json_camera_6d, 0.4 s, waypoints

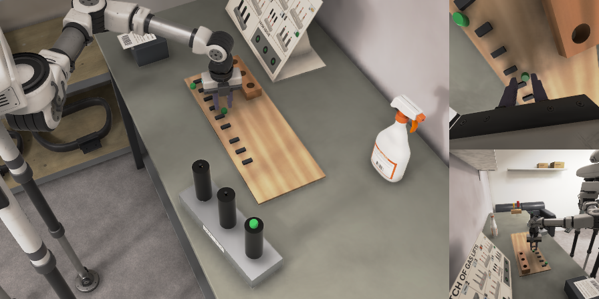R -5 -137 1609, 4 63 78, 98 -15 8, 28. Base. Camera 1209, -4 -63 -78
{"arm": {"position": [-0.005, -0.137, 1.609], "rotation": [-0.170, -0.764, 0.622, 0.985, -0.155, 0.078], "gripper": 0.028}, "base": [0.000, 0.000, 0.000]}

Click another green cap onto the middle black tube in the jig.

{"arm": {"position": [-0.002, -0.127, 1.624], "rotation": [-0.170, -0.765, 0.621, 0.985, -0.156, 0.077], "gripper": 0.025}, "base": [0.000, 0.000, 0.000]}
